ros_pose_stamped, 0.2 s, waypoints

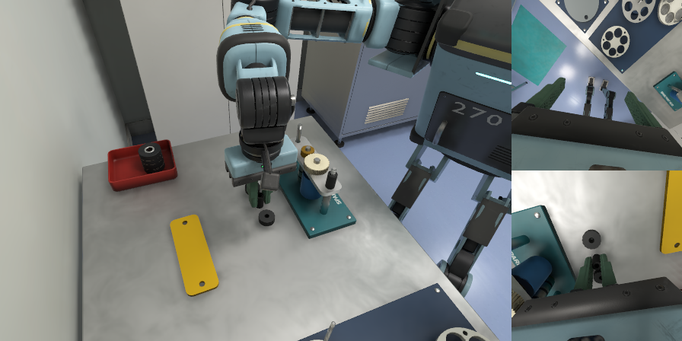R 525 -295 24, 0 0 -100, 86 -50 0, 15. L 483 130 216, 0 0 -100, 0 -100 0, 110. Base. Camera 837 -53 491, -55 -44 -71, -63 77 1
right_pose: {position: {x: 0.5251, y: -0.2946, z: 0.0240}, orientation: {x: 0.867, y: 0.499, z: 0.001, w: 0.002}}
right_gripper: {position: 0.0147}
left_pose: {position: {x: 0.4827, y: 0.1301, z: 0.2161}, orientation: {x: -1.000, y: 0.000, z: 0.000, w: 0.000}}
left_gripper: {position: 0.1100}
base: {forward: 0.0000, left: 0.0000, turn_left: 0.000}

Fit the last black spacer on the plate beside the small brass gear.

right_pose: {position: {x: 0.5251, y: -0.2946, z: 0.0380}, orientation: {x: 0.866, y: 0.499, z: 0.001, w: 0.002}}
right_gripper: {position: 0.0000}
base: {forward: 0.0001, left: 0.0000, turn_left: 0.000}
